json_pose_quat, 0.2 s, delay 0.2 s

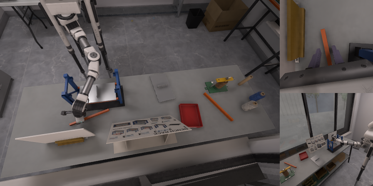R 935 -36 40, 9 -37 -93, -97 -23 -1, 34. Base. Camera 1233 310 981, -42 13 -90, 20 98 5
{"arm": {"position": [0.935, -0.036, 0.040], "rotation": [0.117, 0.769, -0.610, 0.152], "gripper": 0.034}, "base": [0.000, 0.000, 0.000]}

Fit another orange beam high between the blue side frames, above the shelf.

{"arm": {"position": [0.935, -0.034, 0.021]}}
